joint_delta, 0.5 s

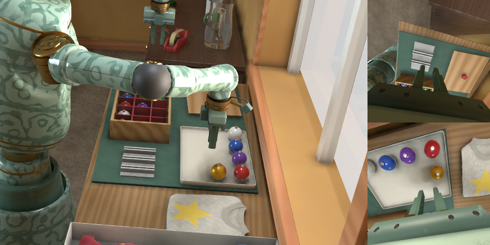R joints 121 54 -121 95 -105 87 28, 535 -335 879, -1 1 -100, -28 -96 0, 24. L joints 120 48 -105 104 -111 104 -85, 510 238 958, 0 0 -100, 96 -28 0, 20. Torso joints 239. Base. Camera -31 -1631 1768, 29 81 -51, 95 -29 9

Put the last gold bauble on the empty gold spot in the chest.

R487505487424515488423500 L500500500500500500500500 B500500500
